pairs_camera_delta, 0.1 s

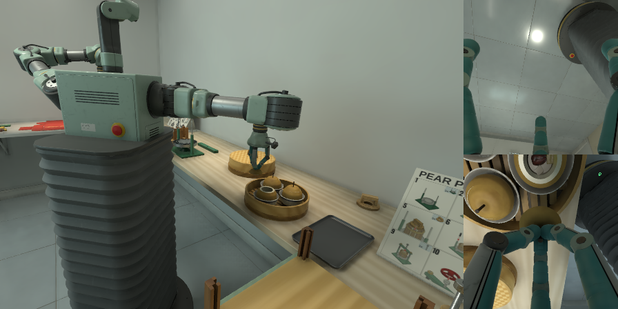R 104 48 945, -6 95 31, -99 -3 -10, 1, tips 0 -9 146, 7 4 147, -8 4 147. L -647 -263 1166, -5 95 30, 99 9 -13, 142, tips 0 82 147, 71 -41 147, -71 -41 147. Base. Camera 490, 5 -95 -30

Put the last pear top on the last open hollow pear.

R: position x=+34 y=+16 z=-47 rotation rx=+0.0 ry=-1.3 rz=-0.9 grip=-1 thumb thumb_x=+0 thumb_y=+2 thumb_z=-1 index index_x=-3 index_y=-2 index_z=-2 middle middle_x=+4 middle_y=-2 middle_z=-2 | L: position x=+0 y=+0 z=+0 rotation rx=+0.0 ry=+0.0 rz=+0.1 | base forward=+0 left=+0 turn_left=+0.0
